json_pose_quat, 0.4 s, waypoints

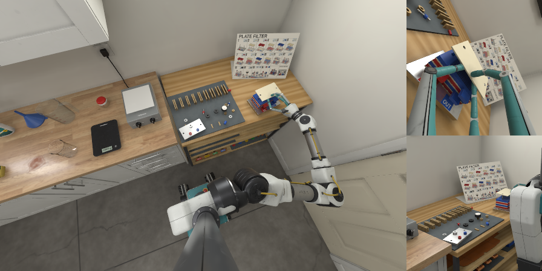R 476 -669 129, 96 11 -25, 22 -85 49, 29, tips 0 -29 200, -4 -1 190, -26 15 200. Base. Camera 66 -32 974, 34 -13 -93, -36 -93 -1
{"arm": {"position": [0.476, -0.669, 0.129], "rotation": [0.127, 0.750, 0.247, 0.600], "gripper": 0.029, "thumb": [0.000, -0.029, 0.200], "index": [-0.004, -0.001, 0.190], "middle": [-0.026, 0.015, 0.200]}, "base": [0.000, 0.000, 0.000]}

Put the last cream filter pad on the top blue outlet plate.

{"arm": {"position": [0.476, -0.669, 0.126], "rotation": [0.128, 0.751, 0.248, 0.599], "gripper": 0.039, "thumb": [0.000, -0.027, 0.199], "index": [-0.022, -0.012, 0.180], "middle": [-0.018, 0.017, 0.198]}}
